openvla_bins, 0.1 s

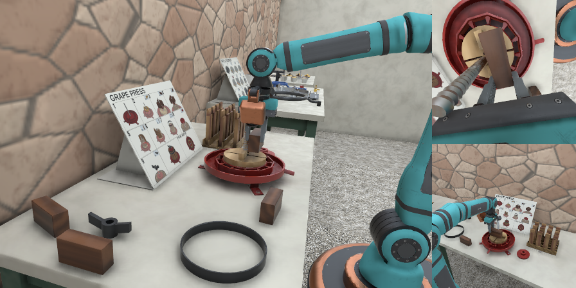R 120 -21 994, -5 95 30, 95 14 -27, 34. Base. Camera 418, 5 -95 -30

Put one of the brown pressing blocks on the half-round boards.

126 133 131 128 128 128 2 128 128 128
